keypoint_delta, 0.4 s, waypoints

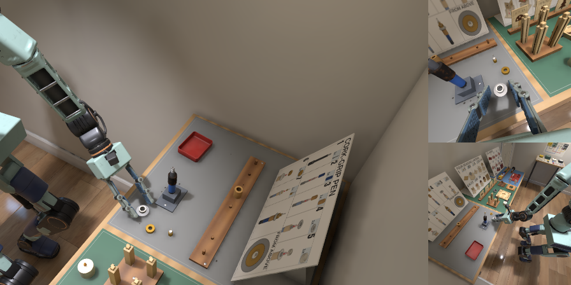R -115 932 586, 56 71 -43, -61 1 -79, 49. Base. Camera 963, 8 74 67, 99 -11 0

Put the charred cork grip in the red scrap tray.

R511392526502496501518496510 B500500500
